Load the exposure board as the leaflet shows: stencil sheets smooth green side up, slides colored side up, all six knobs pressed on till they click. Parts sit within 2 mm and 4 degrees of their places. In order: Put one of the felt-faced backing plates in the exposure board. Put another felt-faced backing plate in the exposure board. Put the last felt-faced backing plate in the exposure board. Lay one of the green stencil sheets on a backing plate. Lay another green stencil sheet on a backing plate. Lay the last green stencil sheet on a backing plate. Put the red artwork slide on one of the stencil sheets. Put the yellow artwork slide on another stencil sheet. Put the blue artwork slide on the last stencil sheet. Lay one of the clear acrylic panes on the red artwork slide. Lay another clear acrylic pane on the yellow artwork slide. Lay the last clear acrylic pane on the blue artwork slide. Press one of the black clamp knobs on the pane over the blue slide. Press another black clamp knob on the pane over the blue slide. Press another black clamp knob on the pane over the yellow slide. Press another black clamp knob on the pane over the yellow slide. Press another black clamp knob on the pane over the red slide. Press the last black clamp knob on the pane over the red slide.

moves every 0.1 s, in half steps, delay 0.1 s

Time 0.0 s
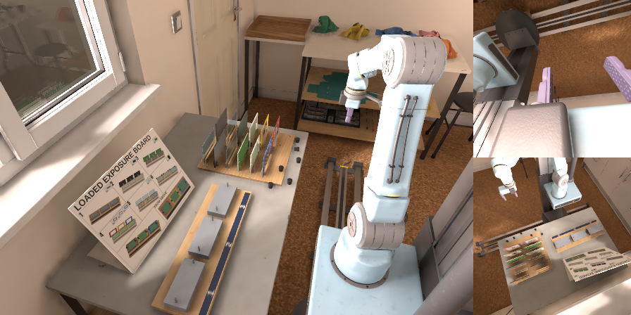C541 R596650475500600499532501595072e589565402

hold
B500498500
B500491500
B500482500
B500473500
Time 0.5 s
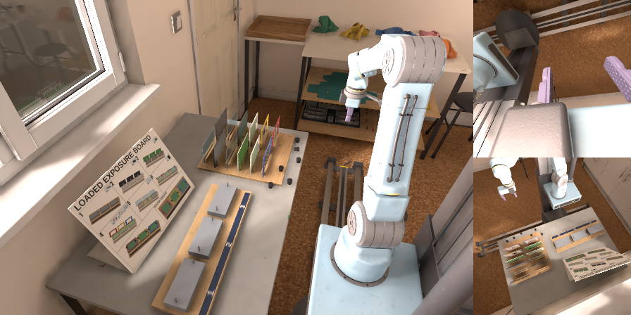C541 R597650478500600500532500595072e589565403

B500464499
B500457499
B500450500
B500445500
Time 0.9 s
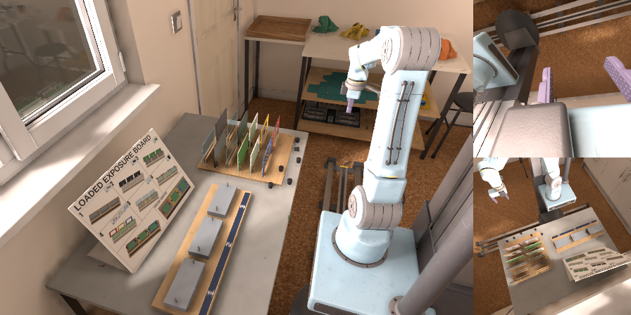C541 R603650496500600500532500595072e596565423

B500440499
B500437499
B500435499
B500432499
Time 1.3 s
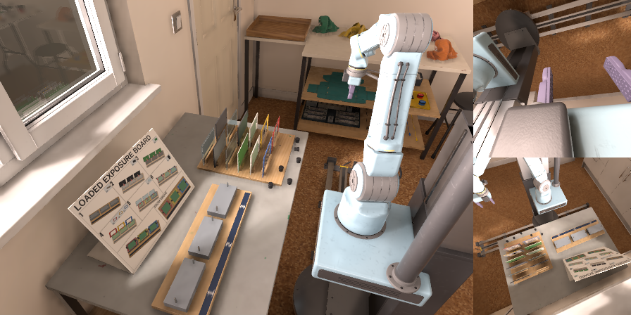C541 R612650522500600500532500595072e605565449

B501433499
B501434500
B500438500
B500440499
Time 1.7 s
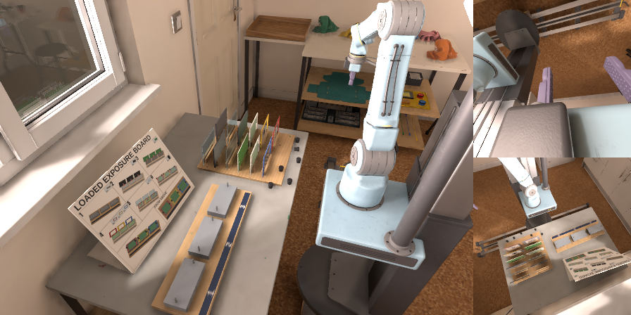C541 R621650550500600499532501595072e614565476

B500445499
B500450500
B501458500
B501465499
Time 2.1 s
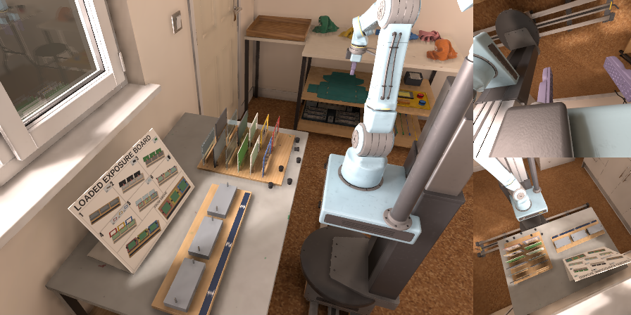C541 R627650569500600499533501595072e619565493

B500474499
B500483500
B500491500
hold
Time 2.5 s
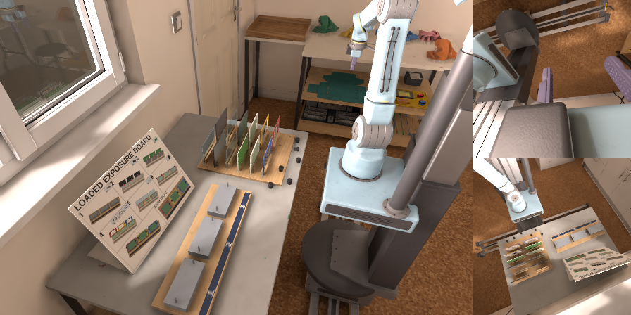C541 R631650579500600499533501594072e623565505

hold
hold
hold
R500500500500500500460
R500500500500500500460
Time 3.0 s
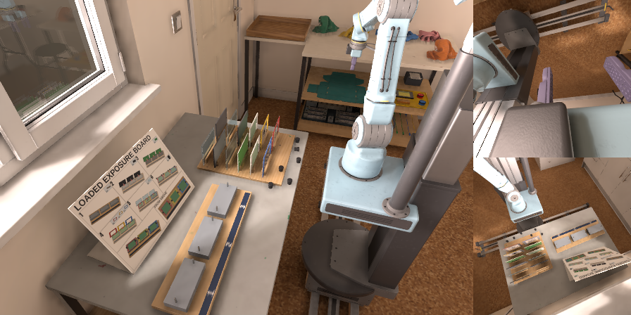C541 R631650579500600499533501594072e623565505

R498500499500500500460
R498500499500500500460
R500500500500500500465
hold
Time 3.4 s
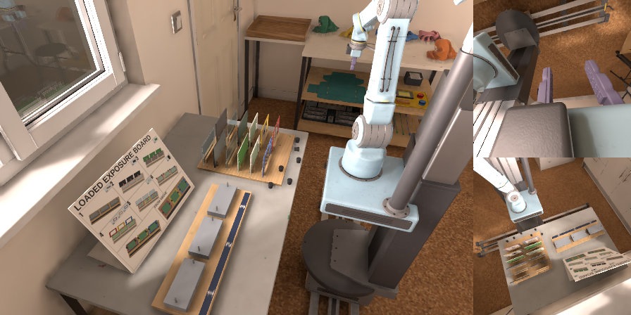C541 R631650579500600499533501594032e623565505

R500500500
hold
hold
R490500497
R474500490
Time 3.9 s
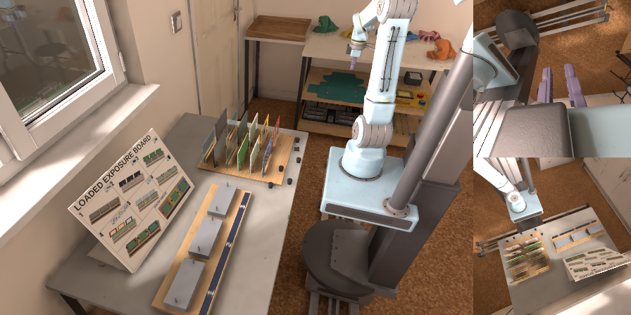C541 R631650579500600499533501594018e623565505

R446500478
R418500467
R393500459
R379500455500502500500
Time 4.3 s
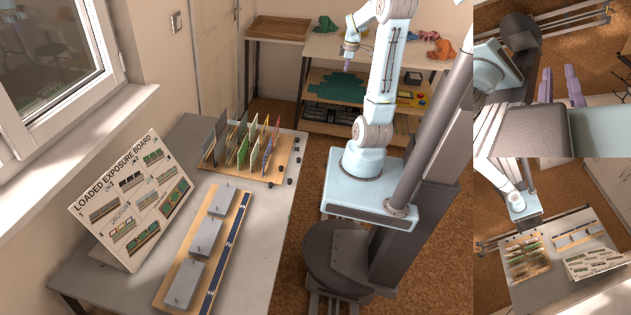C541 R620650574500600499533501594018e621564501

R376500453500508500500
R375500451499518502500
R373500450499532502500
R375500451500544500500
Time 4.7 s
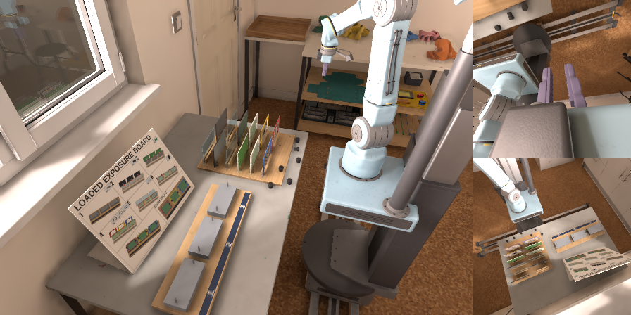C541 R592650564500600500539500592018e616562495

R374500453500550500500
R376500453499554502500
R379500453499558502500
R380500453499556502500
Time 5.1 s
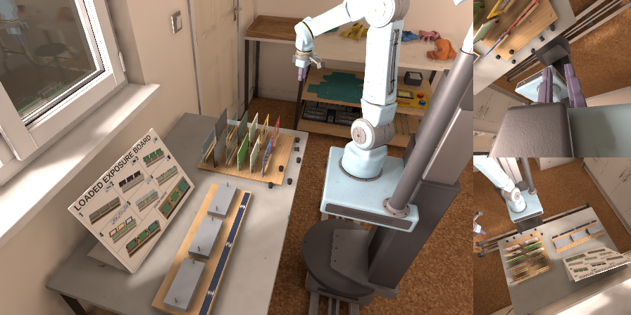C541 R565650554500600500569500572018e610563496

R376500453499558502500
R376502453500558500500
R375508451500558500500
R373518450499558502500e427528527
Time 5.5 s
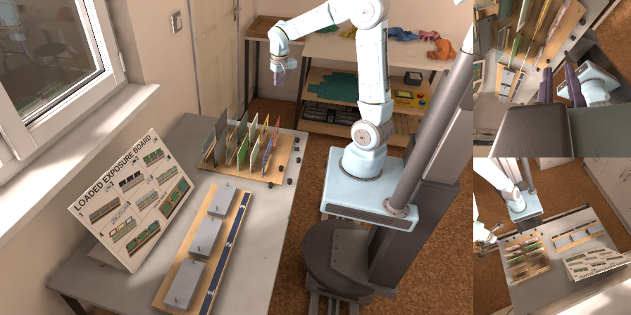C541 R539650544500600500593500537018e599566500

R374538453499558502500
R376566453499558502500
R374588453500552500500
R374602453500544500500
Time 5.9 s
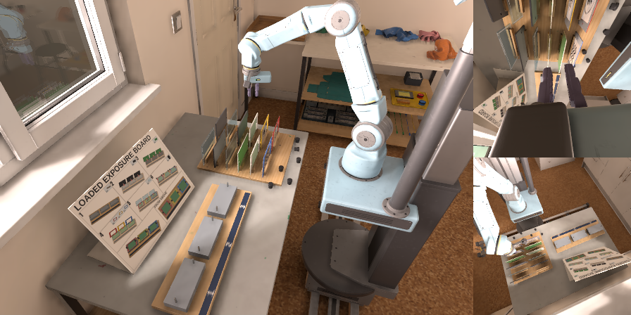C541 R508661532500600500599500489018e573577506

R381608456501532503500
R397610461501518503500
R421600471
R451586483499502502500
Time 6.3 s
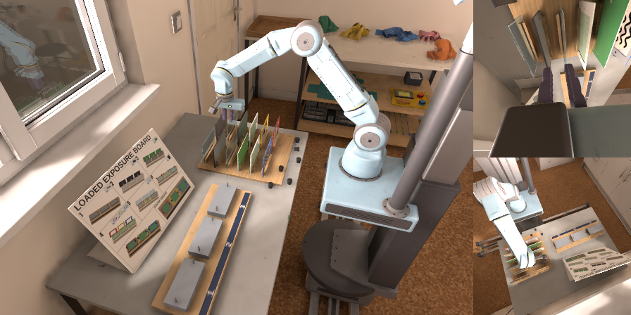C541 R484684522501600500595499469018e550595505

R477562493
R493534501
R499516502
hold
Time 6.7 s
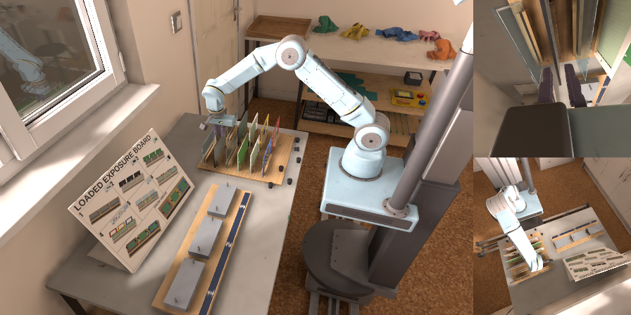C541 R478695521500600500595500469018e545600506

hold
hold
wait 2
R501504503
R500508504
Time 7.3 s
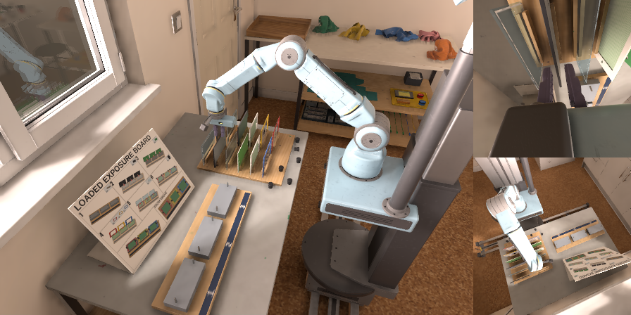C541 R479695521500600500595500469018e546600506

R502518505e497510512
R502526505
R503530504
R503528499
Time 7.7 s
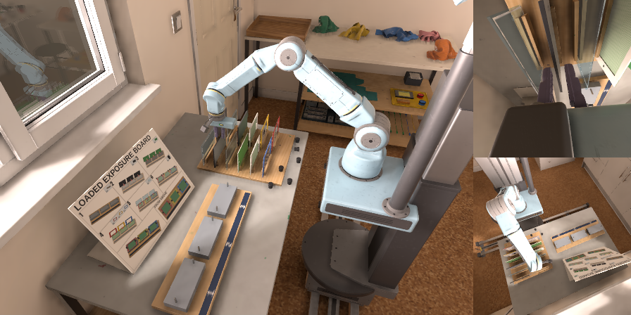C541 R479699522500600500595500469018e545602508

R503518499
R503510499
hold
hold
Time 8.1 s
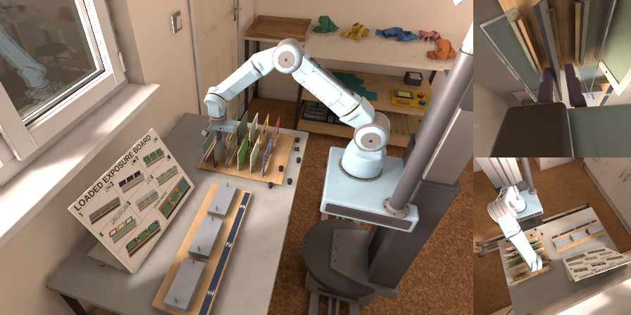C541 R480703522500600500595500469018e544604508

hold
R500502500500500500482
hold
R500500500
hold
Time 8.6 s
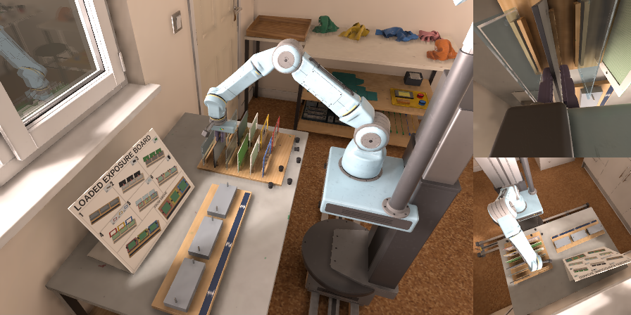C541 R480704522500600500595500469004e544604508

hold
hold
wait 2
R500494500502498501500
R500484500503496499500
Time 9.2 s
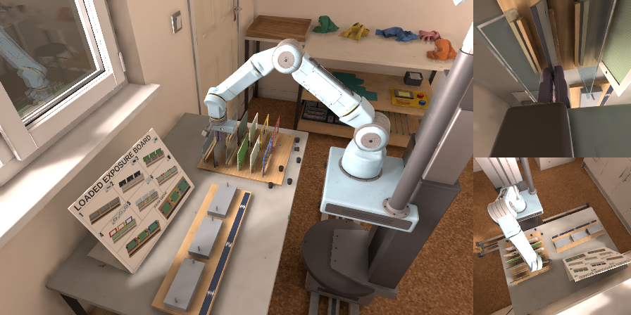C541 R480704522500600500595500469004e544604508

R500456491508488497500
R499422479515478496500
R498398454522464495500
R497390428530454492500
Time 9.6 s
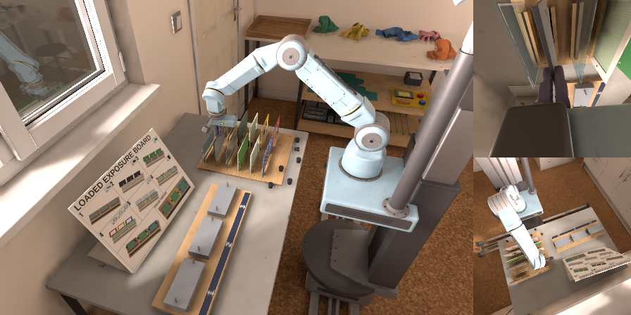C541 R480691519501600508598500480004e546599503

R496402407536448491500e526450408
R497426392537446491500e520464408
R493456386539446492500e513480404
R492480383541448493500
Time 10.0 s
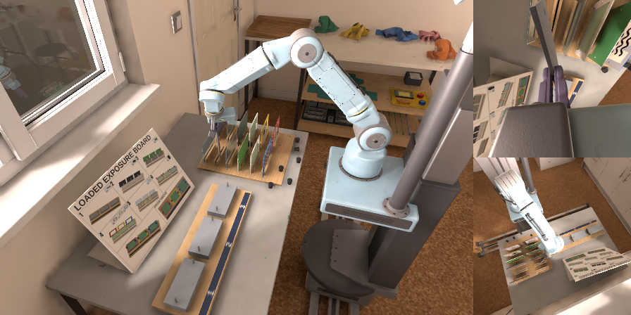C541 R478673498499594534598494519004e551588484

R491494385540448495500
R492498383542448496500
R492496383542448496500
R490496382544448497500
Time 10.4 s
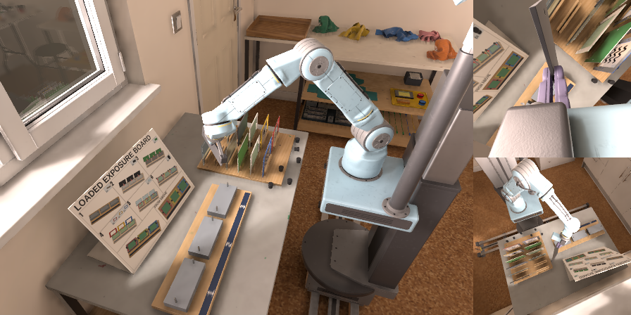C541 R477671473484580558583479551004e552588463

R488494381544450497500
R490494378546450498500
R490494382546452498500
R489496379546452496500
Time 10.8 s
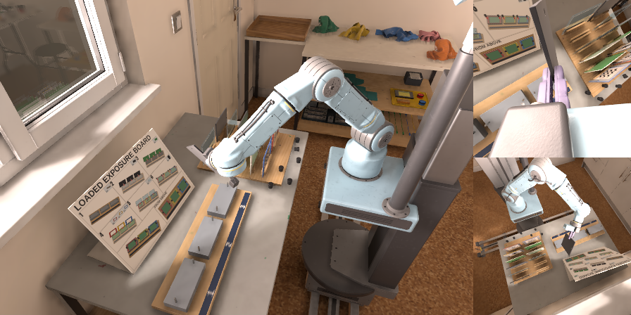C541 R474669444458556572555453569004e556595437

R489496379546454496500e516542417
R490496378546454496500e519544420
R491506376549454495500e519552418
R491524376550454493500
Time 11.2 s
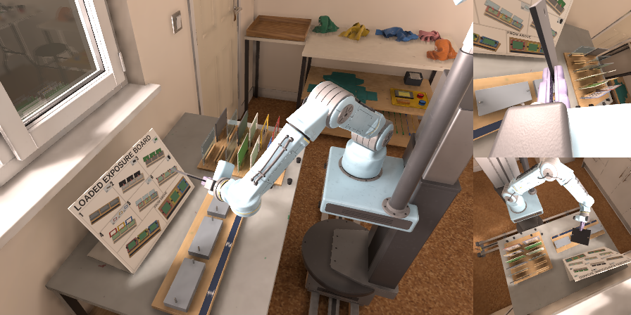C541 R472669421438536570532431564004e559602424

R491544376550456493500
R490566373550456493500
R492582374549456490500
R492590374550456489500
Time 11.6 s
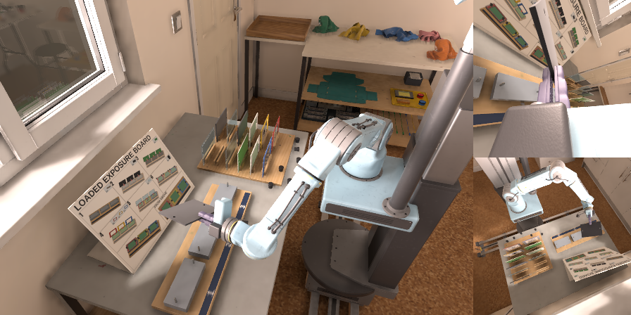C541 R469682390416515553506407536004e563624402

R494590384545460489500
R494592397540464490500
R494584424530474492500
R496574454518484495500
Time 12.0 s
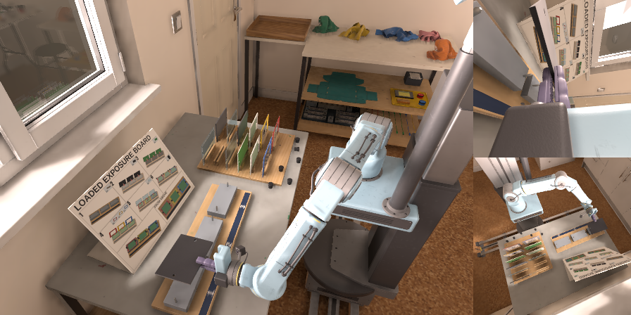C541 R468701368406508533493400507004e564646394

R497554479508492497500
R498528495
R497510501
R498504504
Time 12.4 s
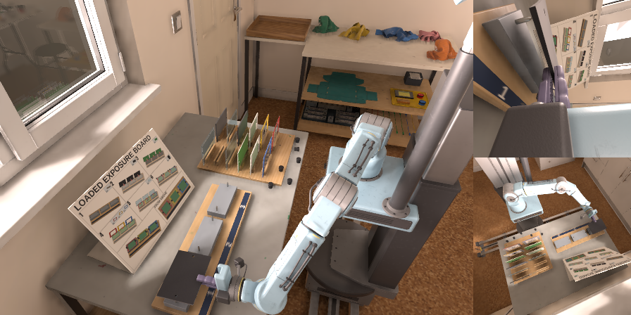C541 R468708364405508530492400503004e564654393

hold
hold
R500500500
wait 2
R496500503
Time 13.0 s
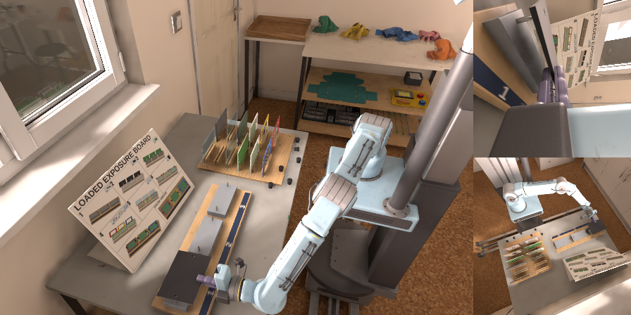C541 R468709365405509530492400503004e564654393

R494502504
R494502504
R494504504502502501500
R496508503
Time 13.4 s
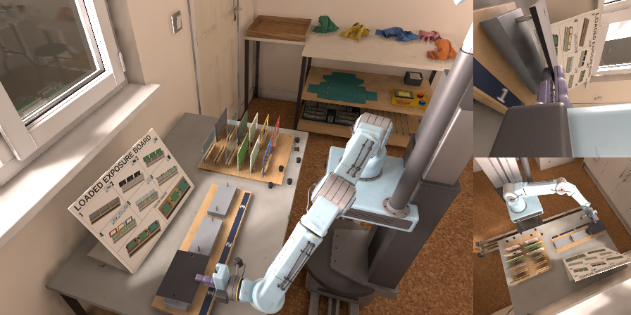C541 R466709366405508531492400502004e563655393

R499514502
R501518498
R501520498
R500522500
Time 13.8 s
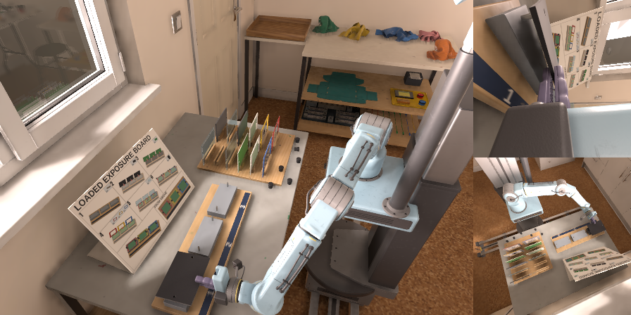C541 R466713366405508531492400502004e563659393

R500518500
R500520500
R500518500
R500510500
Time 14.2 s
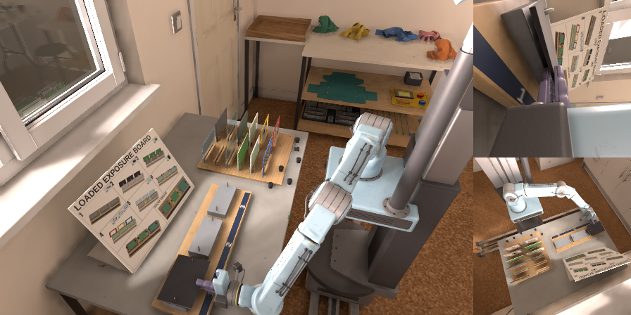C541 R466717366405508531492400502004e562663393

R500506500
hold
hold
hold
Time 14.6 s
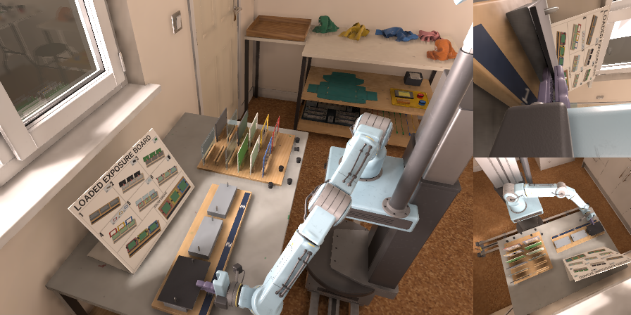C541 R466718366405508531493400502004e562664393

R500500500500500500512
hold
hold
hold
hold
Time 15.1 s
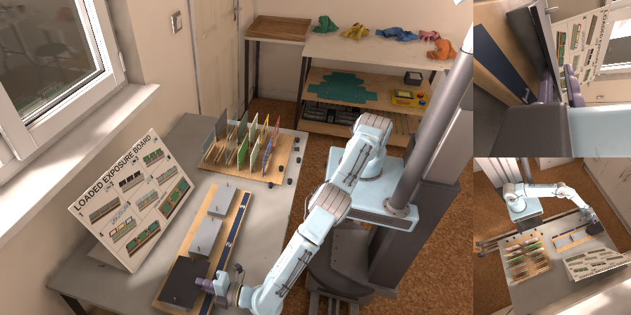C541 R466718366405508531493400502018e562664393

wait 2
R503500499
R511502496
R523506493
R531508491
R532504489
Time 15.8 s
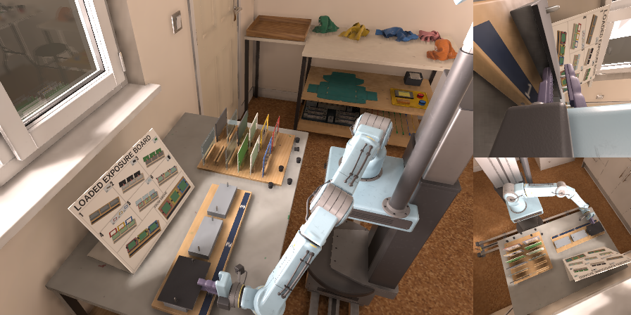C541 R470719365405508531493400502018e565663392

R526484497
R514454507e506438501
R508422530497502501500
R509400560496508500500
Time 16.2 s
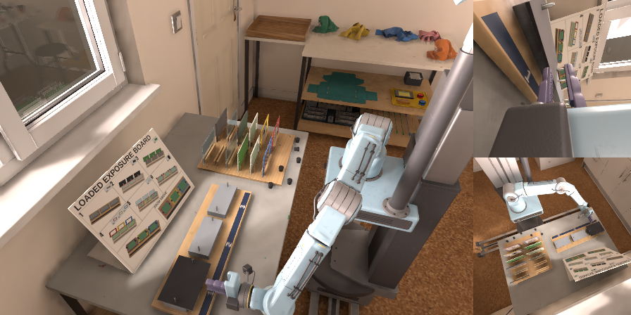C541 R474715364405508531493400502018e567656390

R512390590488518503500
R514390618480530506500
R517408639473542509500
R520440643470550512500
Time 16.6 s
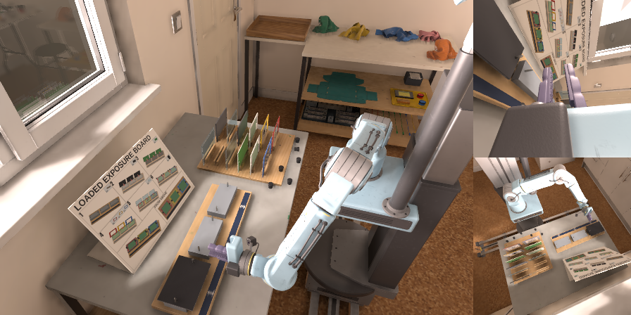C541 R477689386411509545498401515018e569624398

R522468644467556513500
R523490642466556515500
R523502642465554517500e461466554
R523504642464554518500e456466563
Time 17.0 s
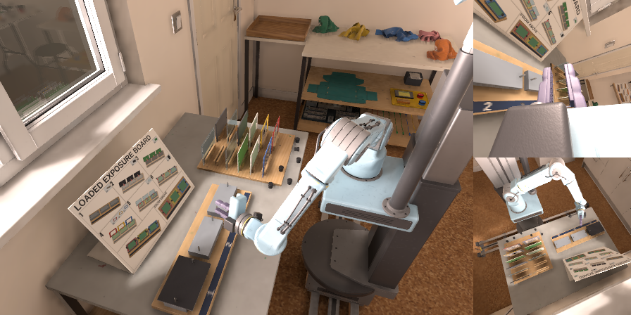C541 R482683413430514570515407534018e565616405

R523504642464554518500e458464569
R523506640464554518500e460462574
R524506638464552520500e460460583
R523506636464550520500
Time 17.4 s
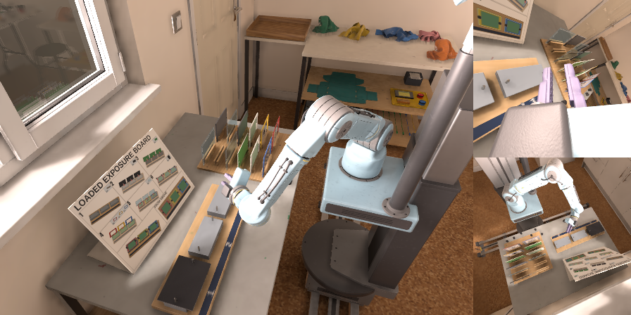C541 R488684447462529588547424545018e555605424

R524506638461550521500
R522508633461550521500
R523506631461548521500
R521506632461546521500
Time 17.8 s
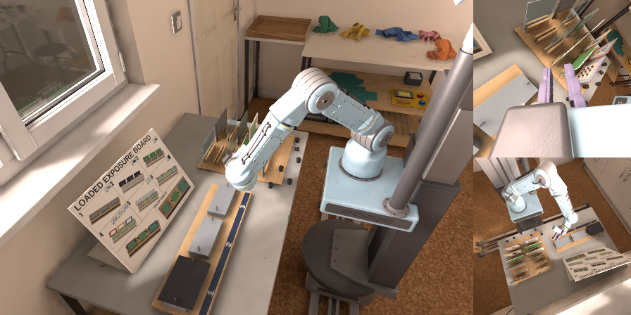C541 R493685472485547587571444543018e550598441

R521504632458546522500
R521506628458544522500
R520504625458542522500
R519504627457542519500
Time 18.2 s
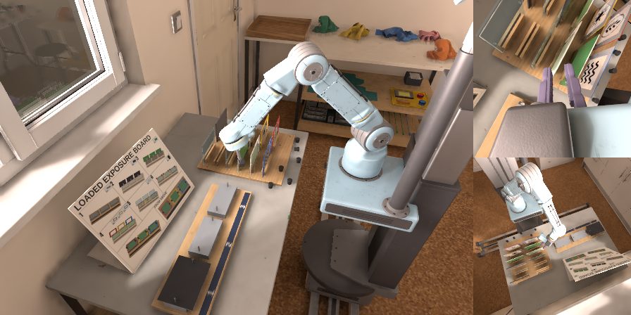C541 R498687504504573568593472525018e551588472

R518504620457540519500
R516504619457540519500e521492599
R516502619457540519500e515500583
R514502618456538519500e513510584
